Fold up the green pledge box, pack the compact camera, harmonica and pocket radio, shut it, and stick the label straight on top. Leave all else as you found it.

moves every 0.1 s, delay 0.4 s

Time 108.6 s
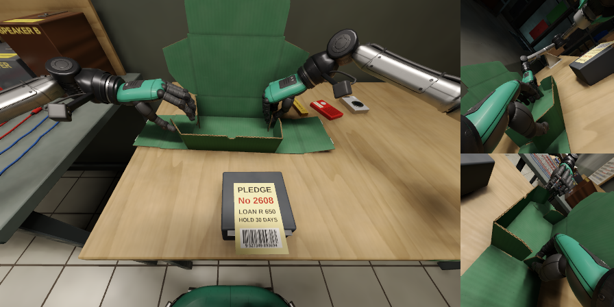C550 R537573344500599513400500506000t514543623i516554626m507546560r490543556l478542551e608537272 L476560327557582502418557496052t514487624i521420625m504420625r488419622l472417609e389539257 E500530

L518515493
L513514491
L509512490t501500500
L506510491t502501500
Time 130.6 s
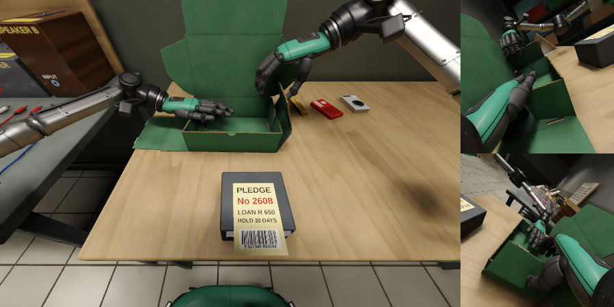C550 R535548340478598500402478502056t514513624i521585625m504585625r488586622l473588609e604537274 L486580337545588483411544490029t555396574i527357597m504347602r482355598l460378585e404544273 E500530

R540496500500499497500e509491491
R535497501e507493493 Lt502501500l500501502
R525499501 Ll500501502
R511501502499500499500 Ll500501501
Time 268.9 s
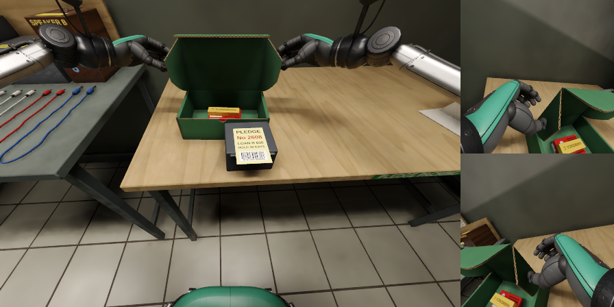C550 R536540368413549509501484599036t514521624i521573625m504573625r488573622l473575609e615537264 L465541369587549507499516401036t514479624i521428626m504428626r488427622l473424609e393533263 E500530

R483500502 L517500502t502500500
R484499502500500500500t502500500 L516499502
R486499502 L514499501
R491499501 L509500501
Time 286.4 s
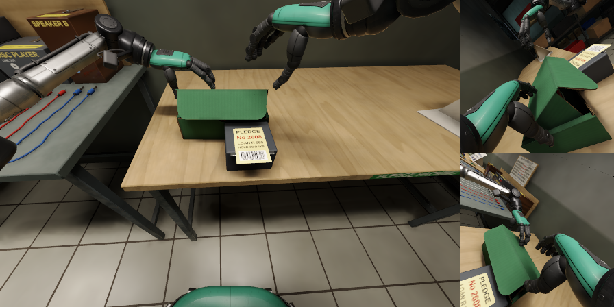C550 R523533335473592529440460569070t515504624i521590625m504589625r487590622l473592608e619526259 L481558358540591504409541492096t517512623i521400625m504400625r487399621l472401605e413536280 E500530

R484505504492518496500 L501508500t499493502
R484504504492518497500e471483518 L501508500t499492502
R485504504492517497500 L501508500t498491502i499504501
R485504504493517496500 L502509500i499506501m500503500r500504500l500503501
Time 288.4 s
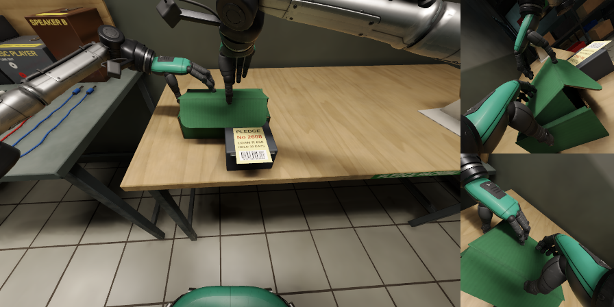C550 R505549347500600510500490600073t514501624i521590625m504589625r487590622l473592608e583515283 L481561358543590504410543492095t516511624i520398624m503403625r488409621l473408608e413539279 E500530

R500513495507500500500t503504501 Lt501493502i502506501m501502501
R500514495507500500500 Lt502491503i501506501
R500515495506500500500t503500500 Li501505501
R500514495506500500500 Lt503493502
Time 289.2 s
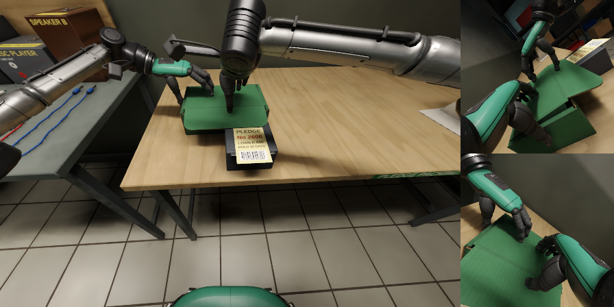C550 R505556346500598522500478598065t514509625i521590625m504589625r487590622l473592608e586519283 L480562358542591504410542492088t511509624i521406626m504405626r488409621l473408608e413539279 E500530

R500502499t503491500 L500498499t506493502r500499500
R499493501497499500500t503490500e497494500 L495489500500499500500
R499480503493499500500t502490499e494488500 L490478502500498499500t505493502
R498466505490498500500e490483500 L490466506500497499500t503494501
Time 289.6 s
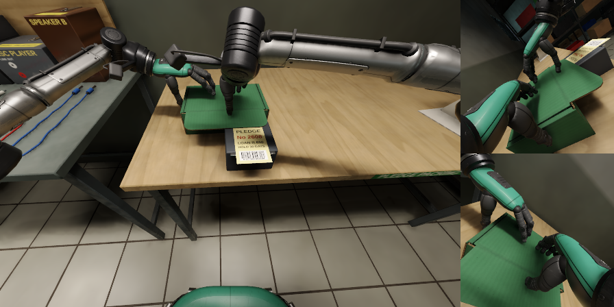C550 R505557346500597524500476597065t515510625i521590625m504589625r487590622l473592608e587520283 L481562358542591504410542492095t512510623i521400625m504401626r487400621l473401605e413539279 E500530

R499459507488497500500t499497499 L494462511499497500500t500499500
R499457508488497500500t499500500 L501471518499497500500t497503499
R499460508488497500500t498504500 L507488523500497500500
R499467506490498500500t498505501 L509503521500498500500
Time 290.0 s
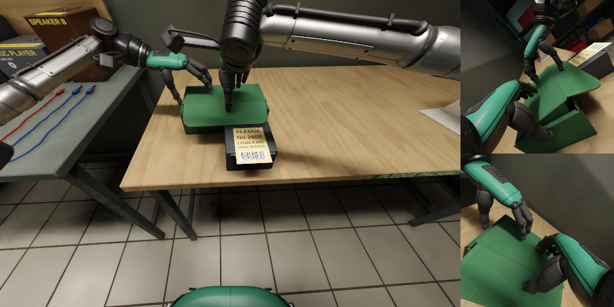C550 R505552347500598517499483598074t518500624i521590625m504589625r487590622l473592608e586517282 L478556358542590505410543491089t518504625i521400625m504401626r487399621l473400605e412537279 E500530

R499474505492498500500 L508509516500498500500
R500485502 L504507508
Rt500501500
R500499499 L500500500
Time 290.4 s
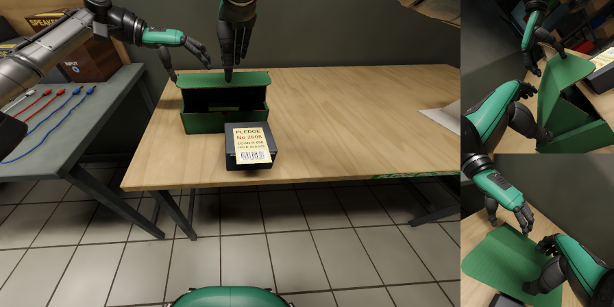C550 R504535349500600499495501600074t516501624i521590625m504589625r487590622l473592608e578511283 L479547366542590506411543487090t516506624i521400625m504401626r487399621l473400605e420531283 E500530

R500500500500500500500
hold
hold
hold
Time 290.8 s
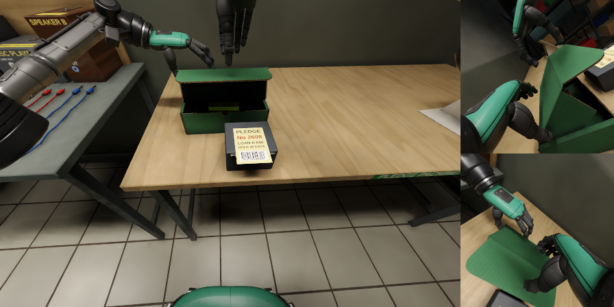C550 R504529350500600494493506600071t515504625i521590625m504589625r487590622l473592608e574508283 L480549369542590506411543485091t516506624i521400625m504401626r487399621l473400605e427530286 E500530

hold
R500499499
hold
R500499499
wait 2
L501504501500501501500
L503508502500501503500
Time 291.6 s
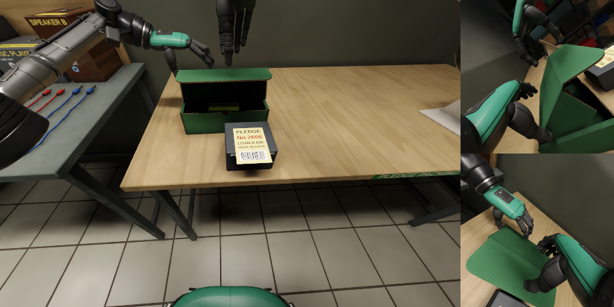C550 R504529350500600494493506600070t515504625i521590625m504589625r487590622l473592608e574508283 L480550370542590506411543485091t516506624i521400625m504401626r487399621l473400605e427530286 E500530

L504509502
L502507502500500502500
R500500499 L501505501
hold
L500500499
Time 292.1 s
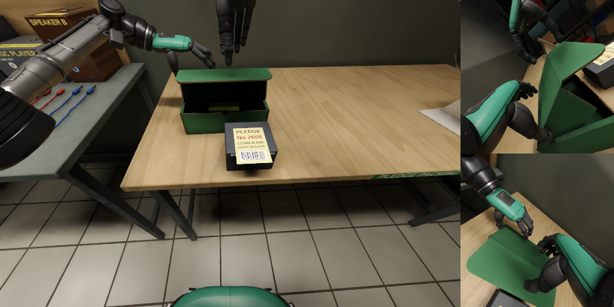C550 R504529350500600494493506600070t515504625i521590625m504589625r487590622l473592608e574508283 L481552370540591506410541486091t516506624i521400625m504401626r487399621l473400605e429530286 E500530

hold
hold
L500500500
L500505500
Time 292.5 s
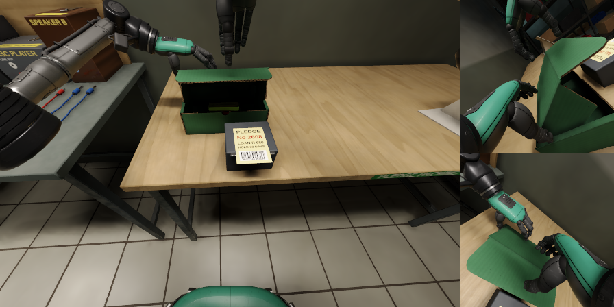C550 R504530349500600494493506600070t515504625i521590625m504589625r487590622l473592608e574508283 L482554371539592506409540486091t515506624i521400625m504401626r487399621l473400605e430530287 E500530

L501510499
L500511499
L500512500
L500513501
hold
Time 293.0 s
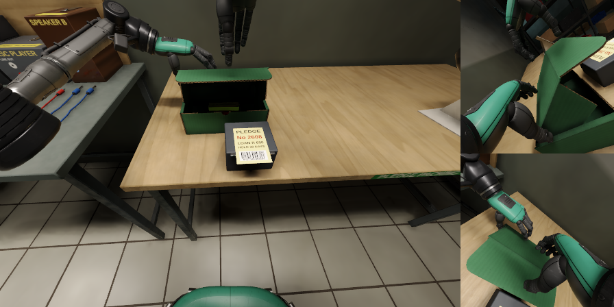C550 R504530349500600494493506600070t515504625i521590625m504589625r487590622l473592608e574508283 L481554371539592506409540486091t515506624i521400625m504401626r487399621l473400605e430531287 E500530

Lt502502500
Lt503503500
hold
hold
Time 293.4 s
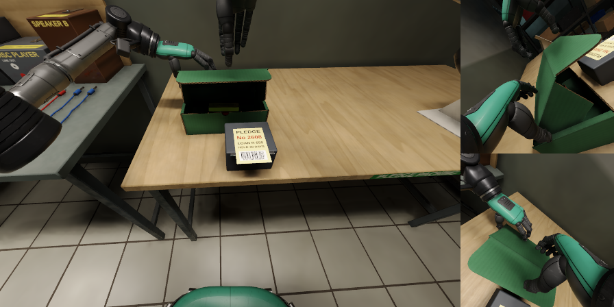C550 R504530350500600494493506600070t515504625i521590625m504589625r487590622l473592608e574508284 L481556371538592506409539486090t513505624i521400625m504401626r487399621l473400605e429532287 E500530

Lt504504500
hold
Lt504505499
L500512502t505505499
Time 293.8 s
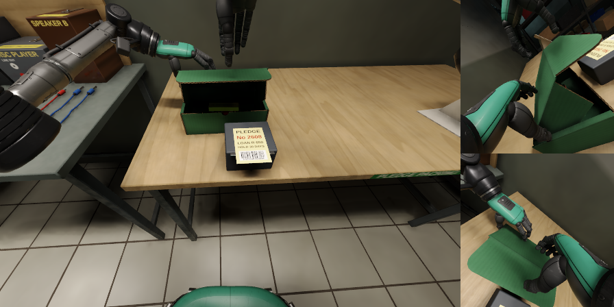C550 R504530350500600494493506600070t515504625i521590625m504589625r487590622l473592608e574508284 L481555371537593506408538486089t513505625i521400625m504401626r487399621l473400605e429531287 E500530

L499501502500500499500t505505499
L499500503500501497500t505505499
L500498504501501494500
L501495502t501503499
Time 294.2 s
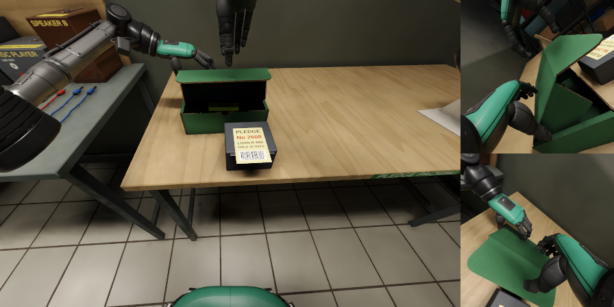C550 R504529350500600494493506600070t515504625i521590625m504589625r487590622l473592608e574508284 L481555371537593506408538486090t514505625i521400625m504401626r487399621l473400605e429531287 E500530

L502494500t499502499
L503495500t497500499
L503498501t497498500
Lt497497501
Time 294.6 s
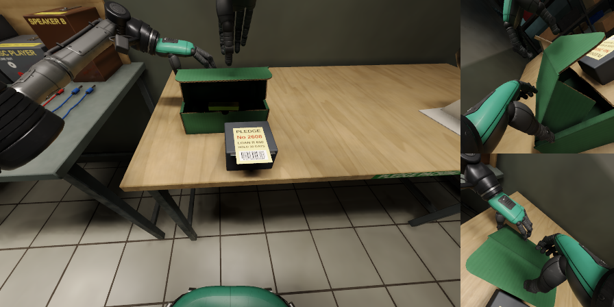C550 R504529349500600493493507600070t515504625i521590625m504589625r487590622l473592608e574508283 L481555371539592506409540487093t519508624i521400625m504401626r487399621l473400605e431531287 E500530

Lt497496501
Lt498496501
Lt498496501
Lt499496501
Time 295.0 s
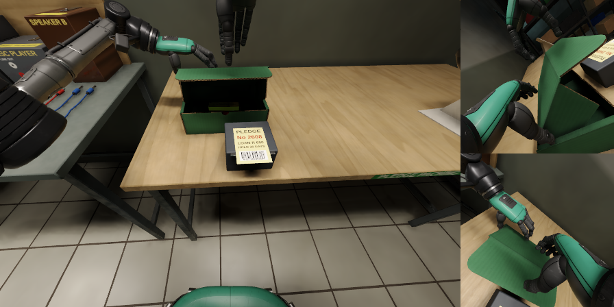C550 R504529349500600494493506600070t515504625i521590625m504589625r487590622l473592608e574508283 L482553371541591506410541487095t517510623i521400625m504401626r487399621l473400605e432530287 E500530

hold
L501501499t499496501
hold
L501501500
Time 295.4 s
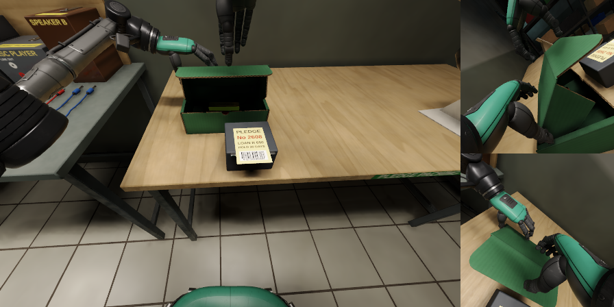C550 R504529349500600494493506600070t515504625i521590625m504589625r487590622l473592608e574508283 L483553371541591506410541487093t515508624i521400625m504401626r487399621l473400605e433530287 E500530

hold
hold
hold
L501502500
